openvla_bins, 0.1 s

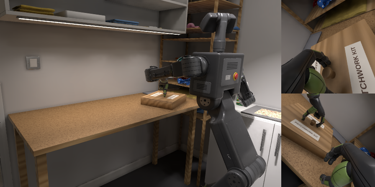R 498 -43 1670, -16 93 32, -80 -32 51, 33, tips 15 23 124, 24 71 126, 7 71 126, -10 40 66, -21 39 60. L 203 3 1720, -5 96 27, -17 26 -95, 75, tips 17 7 123, 24 -83 125, 6 -83 125, -10 -41 64, -21 -39 58. Base. Camera 453, 3 -98 -22

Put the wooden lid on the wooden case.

128 128 128 128 128 128 88 128 128 128 128 128 128 128 128 128 128 128 128 128 128 128 128 122 127 128 128 128 188 126 121 129 128 128 128 128 128 128 128 128 128 128 128 128 128 128 128
